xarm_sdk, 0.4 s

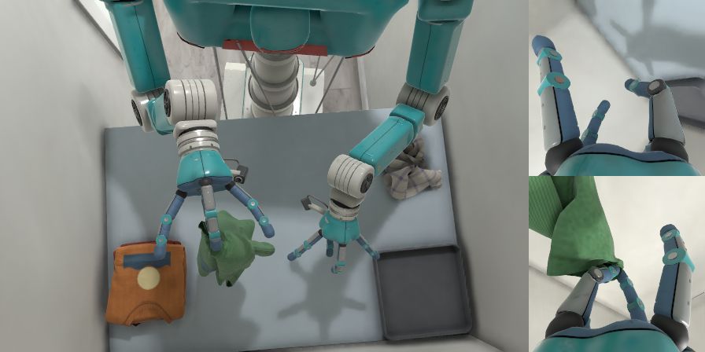R 516 -61 1336, 95 27 13, -16 10 98, 0, tips 0 -3 123, 75 0 122, 0 5 124, -75 0 122. L 548 158 987, 78 -2 -62, -62 -14 -78, 34, tips 0 24 123, 92 0 112, 0 -24 123, -96 0 109. Base. Camera 499 6 1932, -13 -1 -99, -7 100 0
right.set_servo_cartesian([516.4, -60.6, 1335.7, 82.5, 8.3, 105.0])
right.set_gripper_position(0)
right.move_thumb(0.0, -3.0, 123.0)
right.move_index(75.3, 0.0, 121.6)
right.move_middle(0.0, 5.2, 123.8)
right.move_ring(-75.2, 0.0, 121.8)
left.set_servo_cartesian([547.5, 158.1, 986.7, -128.6, -7.1, -86.2])
left.set_gripper_position(231)
left.move_thumb(0.0, 23.9, 123.2)
left.move_index(92.0, 0.0, 112.2)
left.move_middle(0.0, -23.9, 123.0)
left.move_ring(-95.9, 0.0, 108.9)
base.move(0.0, 0.0, 0.0)

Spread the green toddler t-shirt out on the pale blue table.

right.set_servo_cartesian([516.4, -60.7, 1335.9, 82.4, 8.3, 105.0])
right.move_thumb(0.0, 28.9, 92.4)
right.move_index(75.8, 0.0, 121.2)
right.move_middle(0.0, -37.3, 72.4)
right.move_ring(-75.8, 0.0, 121.5)
left.set_servo_cartesian([547.4, 158.0, 986.8, -128.6, -7.1, -86.2])
left.set_gripper_position(232)
left.move_index(95.9, 0.0, 108.3)
left.move_middle(0.0, -24.0, 123.0)
left.move_ring(-96.3, 0.0, 108.8)
